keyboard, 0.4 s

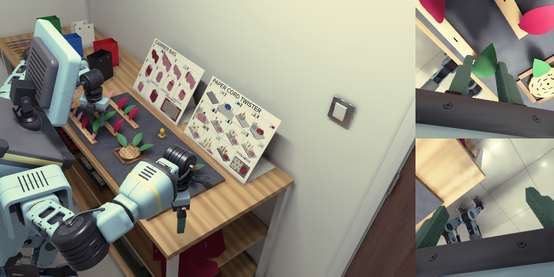R -19 854 739, 0 100 0, 25 0 -97, 110. L -395 954 1307, 0 100 1, 98 0 -21, 33. Base. Camera 1062, 5 61 79, 100 -9 0

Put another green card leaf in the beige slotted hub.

L> d32 s39 q45 x1
